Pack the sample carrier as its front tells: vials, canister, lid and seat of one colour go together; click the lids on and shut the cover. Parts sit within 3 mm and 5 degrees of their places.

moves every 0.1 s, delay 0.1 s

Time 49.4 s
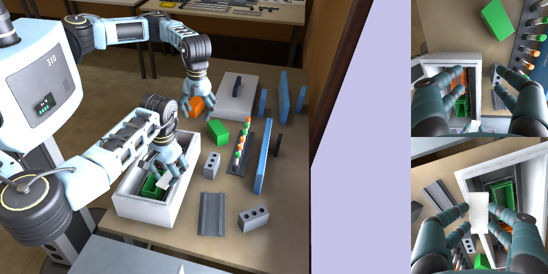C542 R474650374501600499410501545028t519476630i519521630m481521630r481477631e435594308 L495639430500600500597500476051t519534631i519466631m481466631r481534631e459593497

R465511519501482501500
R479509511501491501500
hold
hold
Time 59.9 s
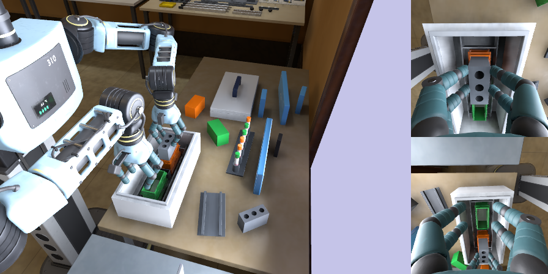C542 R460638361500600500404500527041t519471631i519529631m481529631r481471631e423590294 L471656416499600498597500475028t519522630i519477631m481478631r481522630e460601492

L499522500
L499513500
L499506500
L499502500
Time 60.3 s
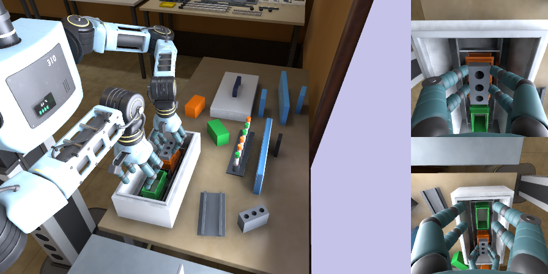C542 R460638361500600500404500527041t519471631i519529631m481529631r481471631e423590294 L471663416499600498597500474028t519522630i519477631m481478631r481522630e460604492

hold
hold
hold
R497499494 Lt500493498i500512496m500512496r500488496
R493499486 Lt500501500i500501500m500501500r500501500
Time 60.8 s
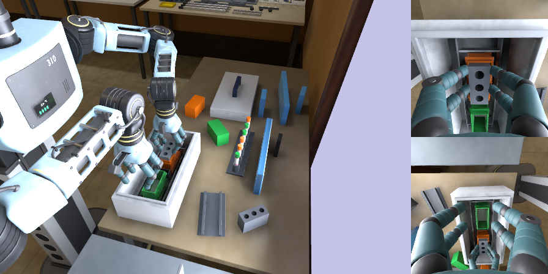C542 R460638361500600500404500527041t519471631i519529631m481529631r481471631e423590294 L471663416499600498597500474028t519522630i519477631m481478631r481522630e459605492

R487499472 Lt500502500i500498500m500498500r500502500
R481500460 L499498500t500504500i500496500m500496500r500504500
R478500451e454496470 L499491500t500508500i500492500m500492500r500507500
R476500449 L500482500t500508500i500492500m500492500r500508500
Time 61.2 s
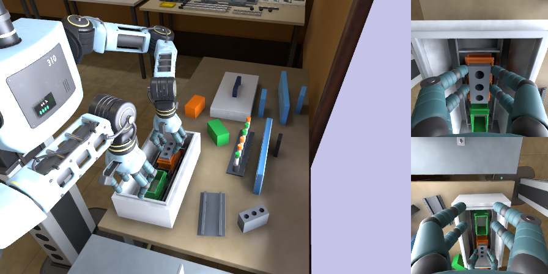C542 R456638352500600501404500527041t519471631i519529631m481529631r481471631e417590289 L471663416499600498597500474035t519525630i519474631m481475631r481525631e459605492

R480500457 L505466501500501500500i500495500m500494500r500506500
R485500469 L512454503500503500500m500497500
R491499482 L527450508501504500500m500499500
L542453511501505500500
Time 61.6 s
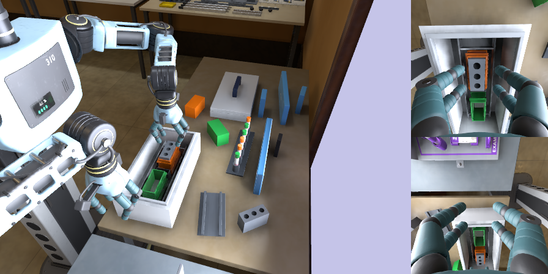C542 R450638339500600501404500527041t519471631i519529631m481529631r481471631e402589280 L474652416500600498596500473047t519532630i519468631m481468631r481532631e460601492

L555463514501506500500
L563473516500506500500
L567484517500506499500
L570492518501506499500
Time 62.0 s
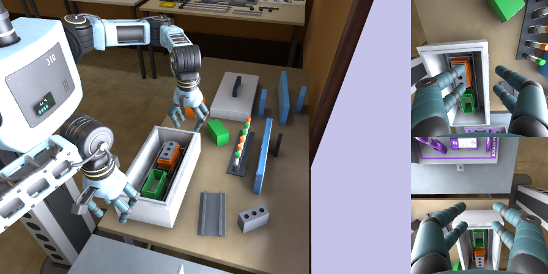C542 R450638337500600500404500527041t519471631i519529631m481529631r481471631e400588279 L491641420499600499594501467048t519532630i519468631m481468631r481532631e462595491

L571497519501506499500
L571500519501506499500
L571503519501506498500
L568506518500506498500
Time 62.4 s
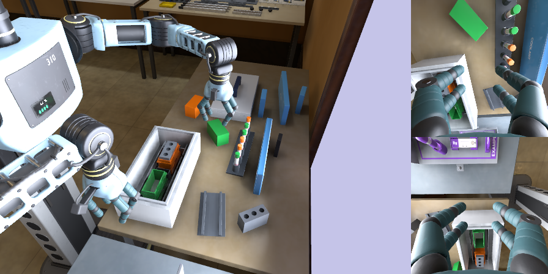C542 R450638337500600500404500527041t519471631i519529631m481529631r481471631e400588279 L514640426498600499592502461048t519532630i519468631m481468631r481532631e465593485

L555509515
L540511511
L523509507501501498500
hold
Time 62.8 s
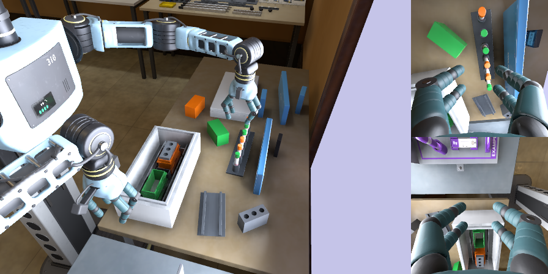C542 R450638337500600500404500527041t519471631i519529631m481529631r481471631e400588279 L532642430498600499590501457048t519532630i519468631m481468631r481532631e468592475

hold
hold
hold
L499500500500500499500
hold
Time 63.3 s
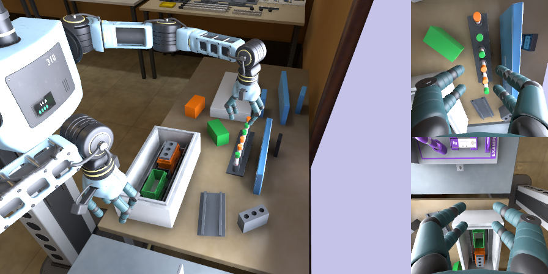C542 R450638337500600500404500527041t519471631i519529631m481529631r481471631e399588279 L533643431499600500590500456048t519532630i519468631m481468631r481532631e469592472

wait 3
R499500501
hold
hold
R499500501 B500501497
B500505489
B501510477
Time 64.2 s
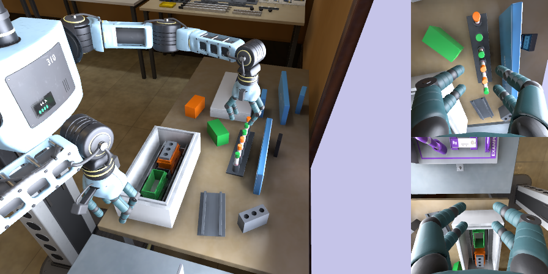C542 R449638337500600500404500527041t519471631i519529631m481529631r481471631e399588280 L534643430500600500590500456048t519532630i519468631m481468631r481532631e469592472

B501516465
B501521454
B502525444
B503528436
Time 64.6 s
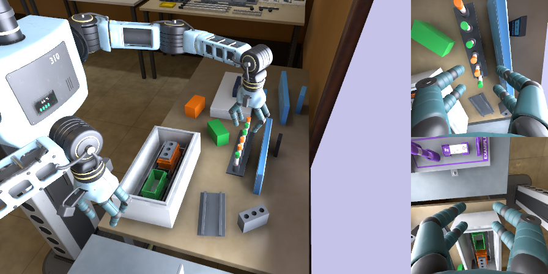C542 R444639336500600500407500536041t519471631i519529631m481529631r481471631e389588284 L537643420500600500585500448048t519532630i519468631m481468631r481532631e477592469

B503530430
B503532425
B504533423
B504534423
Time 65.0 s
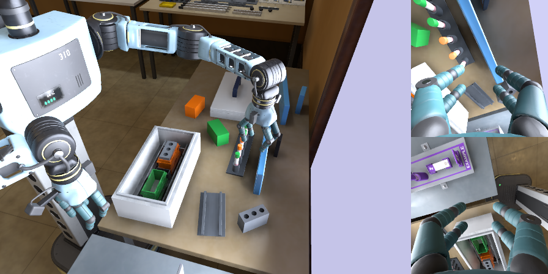C542 R433638335500600500416500555041t519471631i519529631m481529631r481471631e367588295 L541643398500600500572500431048t519532630i519468631m481468631r481532631e492592458

B503533425
B503531428
B503529434
B503526442
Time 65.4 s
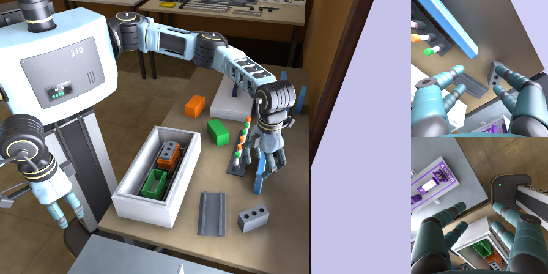C542 R420638337500600500431500572041t519471631i519529631m481529631r481471631e348588312 L540643374500600500555500416048t519532630i519468631m481468631r481532631e506592442

B502521451
B501516461
B500512472
B500507485
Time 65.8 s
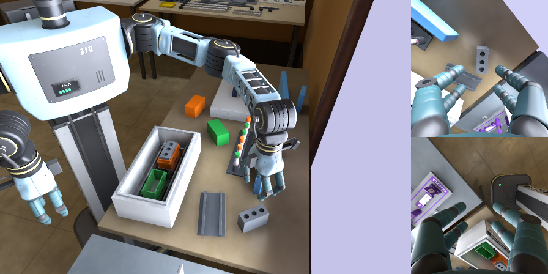C542 R412638339500600500443500582041t519471631i519529631m481529631r481471631e337588326 L536644357500600500541500409048t519532630i519468631m481468631r481532631e513592430

hold
hold
hold
hold
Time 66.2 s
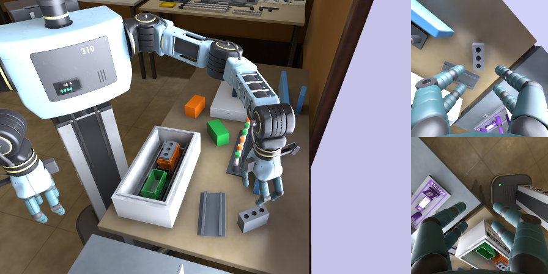C542 R411638340500600500445500584041t519471631i519529631m481529631r481471631e335588329 L535643355500600500539500408048t519532630i519468631m481468631r481532631e514592429

hold
hold
L500505503
L501512503
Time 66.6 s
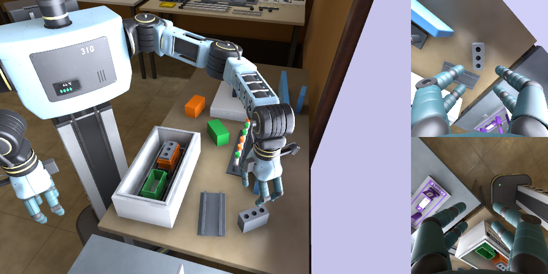C542 R411638340500600500445500584041t519471631i519529631m481529631r481471631e335588329 L535643355500600500539500408048t519532630i519468631m481468631r481532631e514592429

L502524505
L502535505
L501545504
L501550503
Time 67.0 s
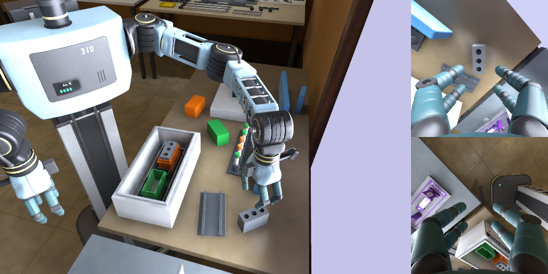C542 R411638340500600500445500584041t519471631i519529631m481529631r481471631e335588329 L536650355500600500539500408048t519532630i519468631m481468631r481532631e514595429

L500549502
L499543502
L499534502
L499524502
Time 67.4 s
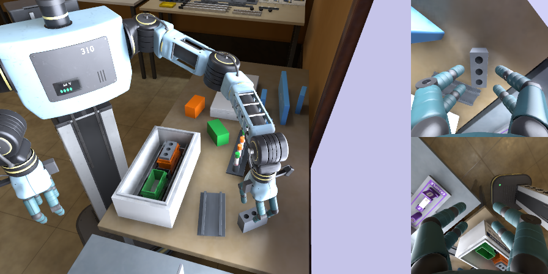C542 R411638340500600500445500584041t519471631i519529631m481529631r481471631e335588329 L536665356500600500539500408048t519532630i519468631m481468631r481532631e512601428

L499514501
hold
hold
hold
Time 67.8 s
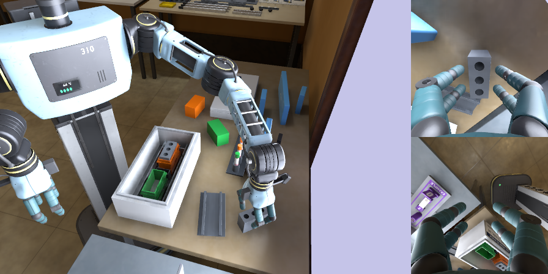C542 R411638340500600500445500584041t519471631i519529631m481529631r481471631e335588329 L536672356500600500539500408048t519532630i519468631m481468631r481532631e511603428

hold
Lt500489500i500512500m500512500r500489500
L500499501500499500500
Lt500489500i500512500m500512500r500489500
Lt500499500i500502499m500503499r500498500
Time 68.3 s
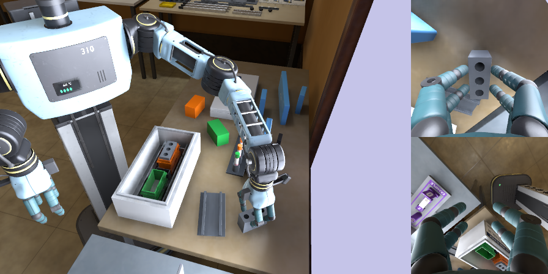C542 R411638340500600500445500584041t519471631i519529631m481529631r481471631e335588329 L536672356500600500539500408031t519524631i519476631m481476631r481524631e511603428

Lt500495498i500510496m500510496r500491497
Lt500488496i500520493m500519493r500481494
Lt500485495i500523491m500523491r500477491
L499498501
L499491501
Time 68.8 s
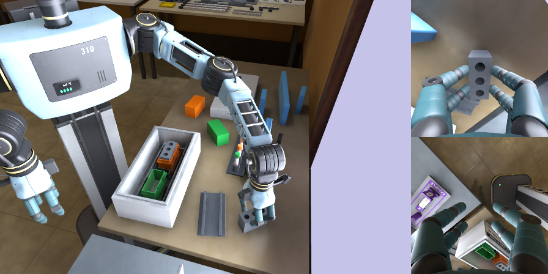C542 R411638340500600500445500584041t519471631i519529631m481529631r481471631e335588329 L536672356500600500540500408028t519523630i519478630m481478630r481523631e511603427

L499481502
L496465503499496500500
L491451504500492500500
L482443506500486500500
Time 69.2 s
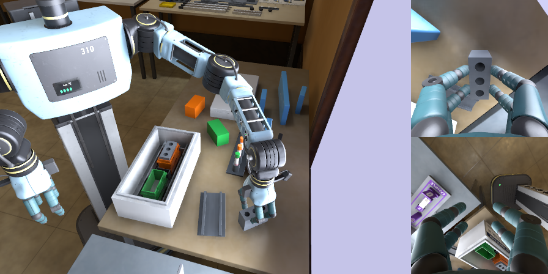C542 R411638340500600500445500584041t519471631i519529631m481529631r481471631e335588329 L536667356500600500541500409028t519523630i519478630m481478630r481523630e512602429

L472441509500482500500
L461446513500479500500
L451454516500478500500
L442465519501478500500
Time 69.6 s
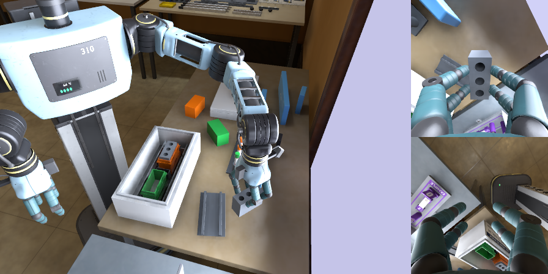C542 R411638340500600500445500584041t519471631i519529631m481529631r481471631e335588329 L528649358501600499556499417028t519523630i519478630m481478630r481523630e517596434

L437475521501478501500
L434483521501477501500
L432490522501477501500
L431495522501477501500
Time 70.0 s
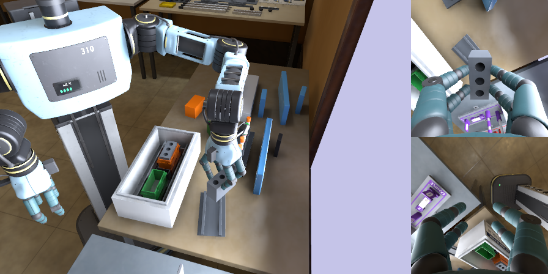C542 R411638340500600500445500584041t519471631i519529631m481529631r481471631e335588329 L510640363501600499574498433028t519523630i519478630m481478630r481523630e519594439

L430499522501477501500
L430501522500477501500
L430502521500478501500
L431504521500479501500
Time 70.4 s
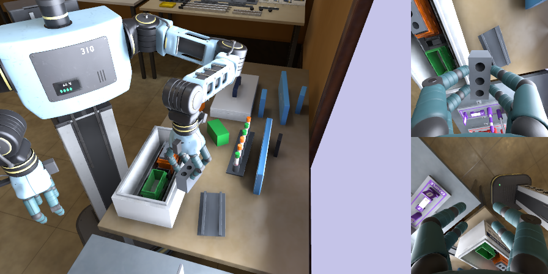C542 R411638340500600500445500584041t519471631i519529631m481529631r481471631e335588329 L488639370502600499589498454028t519523630i519478630m481478630r481523630e519596439

L435506521501482501500
L446508517501487501500
L461509513501492501500
L477508508
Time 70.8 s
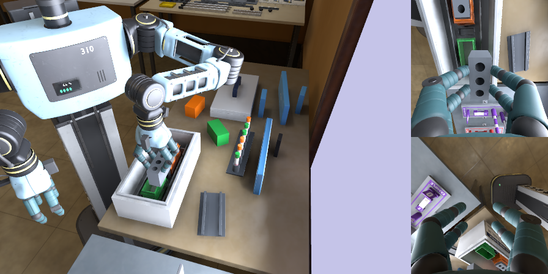C542 R411638340500600500445500584041t519471631i519529631m481529631r481471631e335589329 L468640376502600500596498473028t519523630i519478630m481478630r481523630e516599433

L489504505500498501500
hold
L498500502
L499500501500500501500
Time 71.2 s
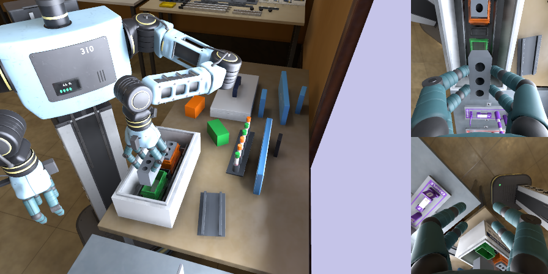C542 R411638340500600500445500584041t519471631i519529631m481529631r481471631e335589329 L462642378501600500597499476028t519523630i519478630m481478630r481523630e514600431

hold
L500500502
L501505505
L501511508
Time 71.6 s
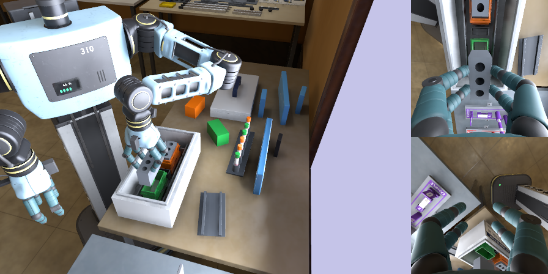C542 R411638340500600500445500584041t519471631i519529631m481529631r481471631e335589329 L462642378500600500597500476028t519523630i519478630m481478630r481523630e514600431

L501521509
L501527509499500500500
L501528507
L501526504
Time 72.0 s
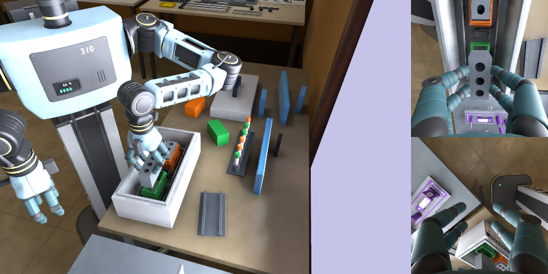C542 R411638340500600500445500584041t519471631i519529631m481529631r481471631e335589329 L462648380500600500597500476028t519523630i519478630m481478630r481523630e515603434

L500528502
L500531501
L500528501
L500522502
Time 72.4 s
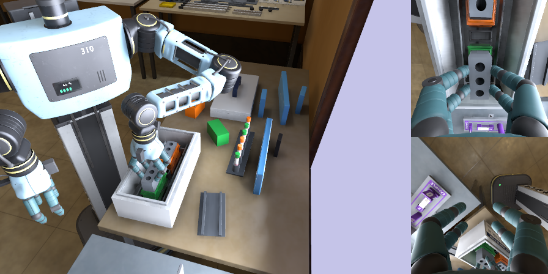C542 R411638340500600500445500584041t519471631i519529631m481529631r481471631e335589329 L462657380500600500597500476028t519523630i519478630m481478630r481523630e515607436

L500513502
hold
L500502501
hold
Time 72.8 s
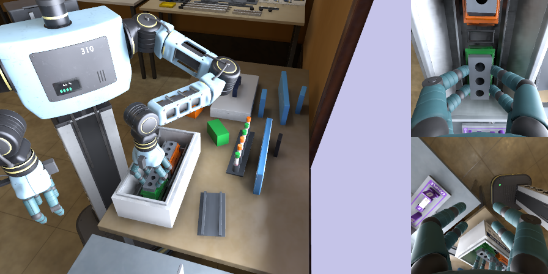C542 R411638340500600500445500584041t519471631i519529631m481529631r481471631e335588329 L462663381500600500597500476028t519523630i519478630m481478630r481523630e514609437

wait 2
R501499501 Lt500493498i500511497m500511497r500488497
Lt500501500i500501500m500501500r500501500
Lt500502500i500498500m500498500r500502500
L500498501t500504500i500496500m500496500r500504500
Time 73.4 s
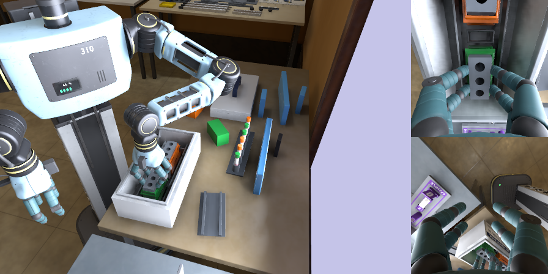C542 R411638340500600500445500584041t519471631i519529631m481529631r481471631e335589329 L462663381500600499597500476030t519523630i519477631m481478631r481523631e514609437

L500492501t500510500i500489500m500488500r500510500
L501482502t500511500i500488500m500488500r500510500
L509468505500497500500t500507501i500491500m500491500
L520458510500493500500m500496500r500504500
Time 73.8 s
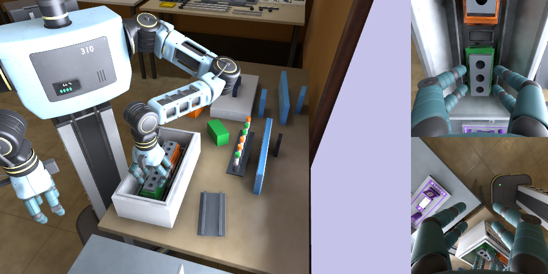C542 R411638339500600500445500584041t519471631i519529631m481529631r481471631e335588329 L462661381500600499597500476047t519532630i519469631m481469631r481531631e514608437

L535460516500487500500
L548470522500481500500
L557482525501477500500
L561491527501475500500e514484556
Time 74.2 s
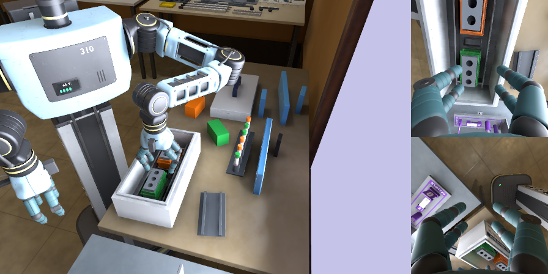C542 R411638339500600500445500584041t519471631i519529631m481529631r481471631e335589329 L471649384500600499599500488053t519535631i519465631m481465631r481535631e519603444

L563496527501474500500
L562498528501474499500
L562499527500474499500
L562500528500475499500
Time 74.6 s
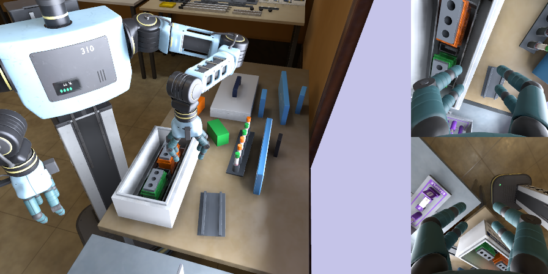C542 R411638340500600500445500584041t519471631i519529631m481529631r481471631e335588329 L491647392500600499599501516054t519535631i519465631m481465631r481535631e523598462

L562500527500475499500
L562500527500475499500
L562500527501474500500
L562499527501474500500
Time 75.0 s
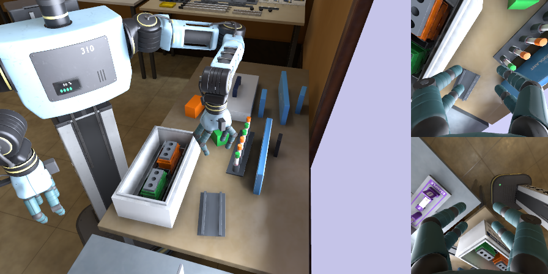C542 R411638340500600500445500584041t519471631i519529631m481529631r481471631e335588329 L511647401500600499591500543054t519535631i519465631m481465631r481535631e522594477

L562499528501474499500
L562500528500475499500
L562500527500475499500
L562501527500475499500
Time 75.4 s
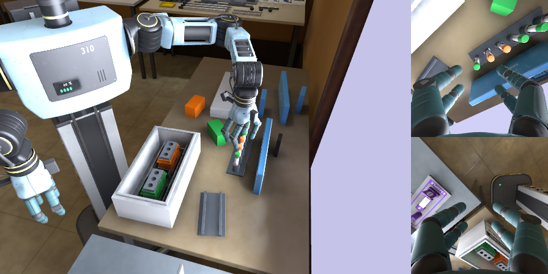C542 R411638340500600500445500584041t519471631i519529631m481529631r481471631e335588329 L532647409499600500575500567054t519535631i519465631m481465631r481535631e520592485

L561501527500475499500
L562502527500475499500
L563503527500476499500
L562505527500479499500
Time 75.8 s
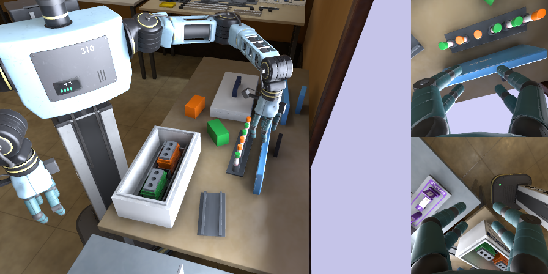C542 R411638340500600500445500584041t519471631i519529631m481529631r481471631e335588329 L552648418499600500553501584054t519535631i519465631m481465631r481535631e519591487

L552507523501485499500
L538508517501491499500
L522506510
hold
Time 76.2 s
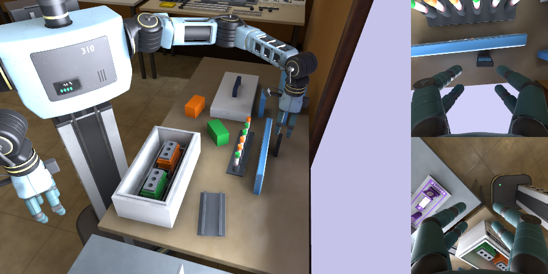C542 R411638340500600500445500584041t519471631i519529631m481529631r481471631e335588329 L570650426499600500536500593054t519535631i519465631m481465631r481535631e520592484

hold
hold
L499500500
hold
hold
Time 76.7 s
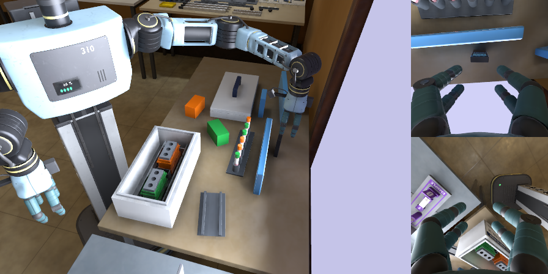C542 R411638340500600500445500584041t519471631i519529631m481529631r481471631e335588329 L572651427500600500535500594054t519535631i519465631m481465631r481535631e521593483

hold
L498499500
R498500500
hold
hold
L499499500
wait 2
L499503500
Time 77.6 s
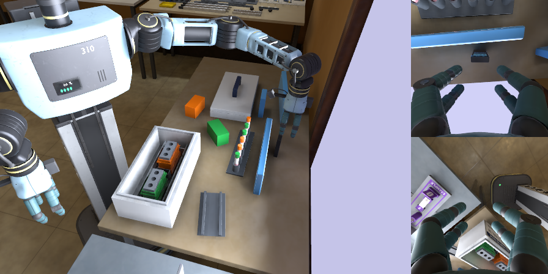C542 R411638340500600500445500584041t519471631i519529631m481529631r481471631e335588329 L572651427500600500535500594054t519535631i519465631m481465631r481535631e521593483

L498508501
L498518502499500499500
L498526502
L499530502
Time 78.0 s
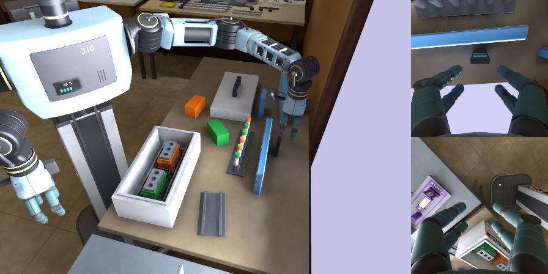C542 R411638340500600500445500584041t519471631i519529631m481529631r481471631e335588329 L572655427500600500535500594054t519535631i519465631m481465631r481535631e520593483

L499529501
L499524501e501503496
L498518501
hold
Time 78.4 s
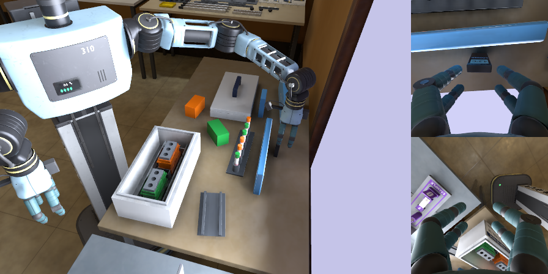C542 R411638340500600500445500584041t519471631i519529631m481529631r481471631e335588329 L572664427500600500535500594054t519535631i519465631m481465631r481535631e520595483

L499504500
hold
hold
hold
Lt500494500i500506500m500506500r500494500
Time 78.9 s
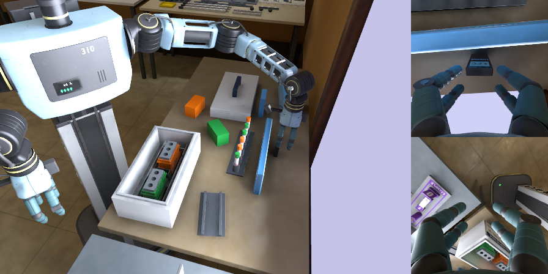C542 R411638340500600500445500584041t519471631i519529631m481529631r481471631e335589329 L572666427500600500535500594054t519535631i519465631m481465631r481535631e521595482

Lt500488500i500512500m500512500r500488500
hold
Lt500496499i500507499m500507499r500493499
Lt500491497i500515496m500514496r500486496
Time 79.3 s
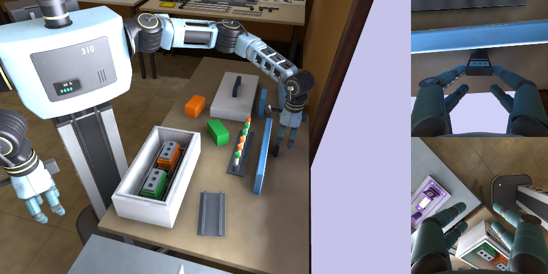C542 R411638340500600500445500584041t519471631i519529631m481529631r481471631e335589329 L572666427500600500535500594037t519526632i519473631m481475631r481525631e521595482

Lt500485494i500524492m500521492r500479492
L498497501t500484495i500524492m500520493r500480493
L498490501t500483495i500526491m500515494r500485494
L498480500m500507498r500493498
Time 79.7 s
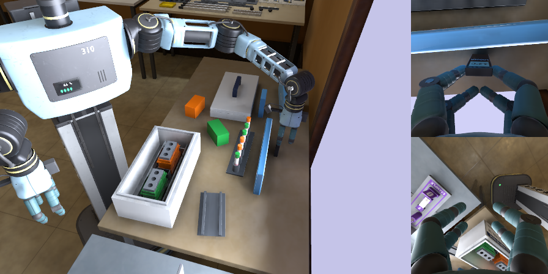C542 R411638340500600500445500584041t519471631i519529631m481529631r481471631e335589329 L572665427500600500535500594034t519524630i519474631m481493625r481507625e520595482

L497462499500503500500t500485496i500524492m500502500r500498500
L494446498500507500500t500487497i500521494m500499501r500501501
L488435497500512500500t500489498i500519495m500498502r500502502
L481430495500517500500t500490498i500517496m500496502r500504502
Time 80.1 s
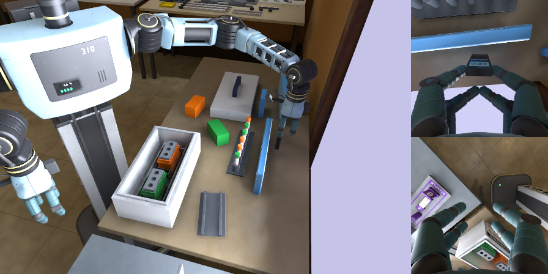C542 R411638340500600500445500584041t519471631i519529631m481529631r481471631e335589329 L571653427501600499539500592034t519524630i519474631m481493626r481507626e520593484

L472431493500521500500t500491498i500515496m500495502r500505502
L464434490501523500500t500492498i500513497m500494502r500506502
L455442487501524500500t500494499i500510498m500493502r500507502
L447449484501524501500
